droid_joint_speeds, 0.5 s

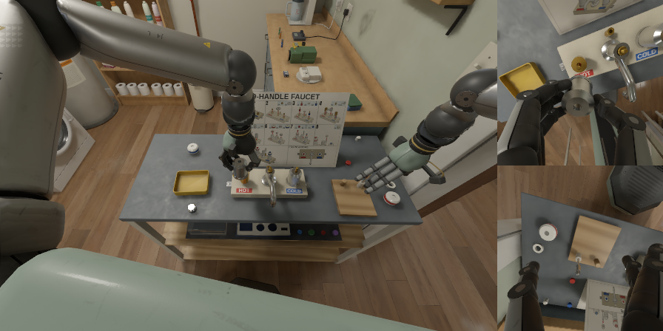R joints 110 52 -120 95 -74 11 13, 544 -356 159, 0 0 -100, -49 87 1, 126, tips 0 -75 145, 23 100 132, 0 74 147, -23 102 130. L joints 112 25 -116 110 -69 12 -111, 490 110 183, 2 2 -100, -24 -97 -2, 41, tips 0 28 145, 23 -21 145, 0 -31 147, -23 -23 146. Torso joints 760. Base. Head 11 53. Camera 129 13 678, 59 12 -80, 19 -98 0

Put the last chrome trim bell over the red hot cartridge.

[0.00, 0.00, 0.00, 0.00, 0.00, 0.00, 0.00, 0.19, 0.000, 0.032, 0.000, 0.000, 0.003, -0.004, 0.000, -0.035, -0.002, 0.000, 0.000, 0.000, -0.05, -0.09, -0.04, -0.23, 0.02, -0.01, -0.13, 0.79, 0.000, 0.000, 0.000, 0.000, 0.000, 0.000, 0.000, 0.000, 0.000, 0.000, 0.000, 0.000, 0.000, 0.000, 0.000, 0.000, 0.00, 0.00]
